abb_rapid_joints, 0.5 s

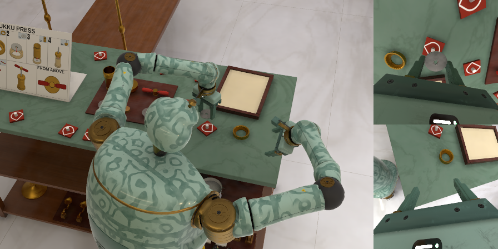R joints 112 40 -108 91 141 -56 112, 572 -97 121, 7 63 -77, 87 34 35, 86. L joints 115 37 -110 91 128 -93 78, 556 210 84, -1 0 -100, 0 100 0, 53. Torso joints 237. Base. Camera -494 -708 1507, 49 48 -73, 68 -74 -3
T_ROB_R: MoveAbsJ [111.9,40.5,-108.1,91.5,141.2,-55.8,112.2], vmax, fine, tool0;
T_ROB_R: g_MoveTo 86.0;
T_ROB_L: MoveAbsJ [114.6,37.4,-110.4,91.0,127.9,-92.7,78.3], vmax, fine, tool0;
T_ROB_L: g_MoveTo 52.6;
Set_torso [237.5];
Set_base [0.0,0.0,0.0];

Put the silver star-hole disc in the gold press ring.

T_ROB_R: MoveAbsJ [89.3,33.2,-94.8,83.8,142.4,-33.8,121.3], vmax, fine, tool0;
T_ROB_L: MoveAbsJ [109.1,14.1,-107.6,64.7,131.4,-93.8,76.3], vmax, fine, tool0;
T_ROB_L: g_MoveTo 46.7;
Set_torso [238.8];
